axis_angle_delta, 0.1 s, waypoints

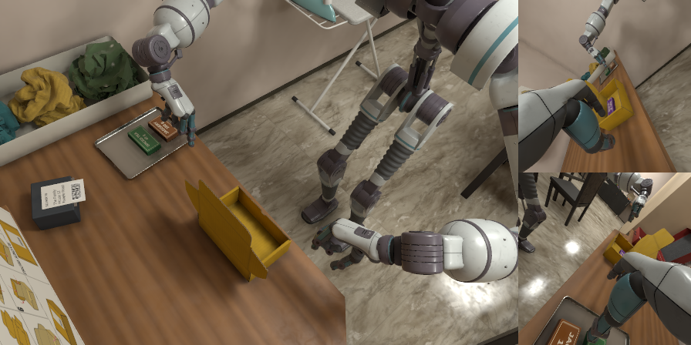R 676 -345 892, 17 1 -99, -7 100 0, 79, tips 21 -10 153, 21 125 154, 9 54 93. L 629 255 945, 35 -16 -92, -13 97 -22, 28, tips 21 -25 153, 22 -91 154, 9 -55 93. Base. Camera 1103 406 1895, -43 -38 -82, -76 64 10

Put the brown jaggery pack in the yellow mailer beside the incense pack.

right position: -0.2 -3.0 -0.3; rotation: -0.66 -0.37 -0.66 0.6; gripper: 7.9; thumb: 0.0 0.0 0.1; index: 0.0 0.1 -0.1; middle: 0.0 0.0 -0.1
left position: 0.1 0.0 0.0; gripper: 2.7; thumb: 0.0 0.0 0.0; index: 0.0 0.0 0.0; middle: 0.0 0.0 -0.1
base: -0.1 0.0 0.0
